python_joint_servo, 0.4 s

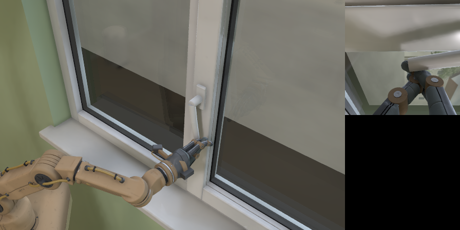R joints 20 42 60 -65 -67 92, 614 -8 1343, 81 59 -2, -1 3 100, 0, tips 0 28 113, 10 5 126, -10 12 126. Torso joints 575. Camera 450 -661 1997, 9 77 -63, 99 -10 1
arm.servo_j([0.346, 0.741, 1.041, -1.134, -1.161, 1.608])
arm.gripper.move(0.000)
arm.move_thumb(0.000, 0.028, 0.113)
arm.move_index(0.010, 0.005, 0.126)
arm.move_middle(-0.010, 0.012, 0.126)
torso.move(0.575)

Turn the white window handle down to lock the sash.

arm.servo_j([0.317, 0.654, 1.190, -1.116, -1.187, 1.642])
arm.move_thumb(0.000, 0.027, 0.114)
arm.move_index(0.010, -0.007, 0.121)
arm.move_middle(-0.010, 0.011, 0.125)
